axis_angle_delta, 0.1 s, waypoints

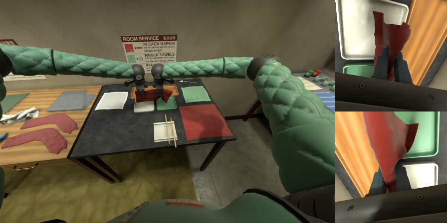R 831 -34 920, 30 0 -95, -95 1 -30, 16. L 839 91 921, 32 0 -95, 95 -2 32, 12. Base. Head -7 46. Camera 146 -9 1431, 68 -8 -72, -12 -99 0

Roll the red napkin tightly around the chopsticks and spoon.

right position: 1.1 -0.1 0.1; gripper: 1.3
left position: 1.1 0.0 0.1; rotation: -0.77 -0.16 0.62 0.1; gripper: 1.0
base: 0.0 0.0 0.0
head: -0.1 0.0
